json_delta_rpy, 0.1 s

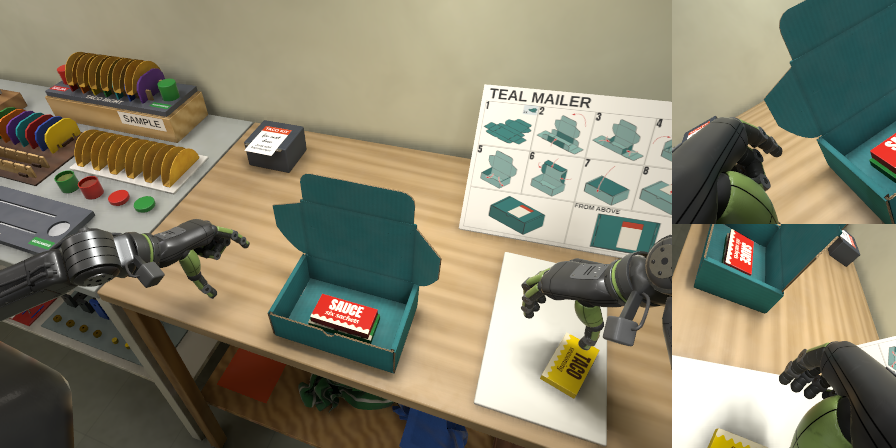R 554 -323 967, 2 -6 -100, 45 89 -5, 68, tips 15 5 124, 21 88 126, 4 89 125, -13 89 122, -28 90 109. L 492 205 975, 25 -32 -91, -93 19 -32, 59, tips 15 4 124, 15 -97 125, 6 -44 74, -10 -40 66, -22 -39 60. Base. Camera 80 -206 1580, 65 31 -69, 37 -93 -7

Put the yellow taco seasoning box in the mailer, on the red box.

{"right": {"position": {"x": 1.6, "y": -12.1, "z": -19.1}, "rotation": {"roll": 0.9, "pitch": 0.5, "yaw": 1.9}}}
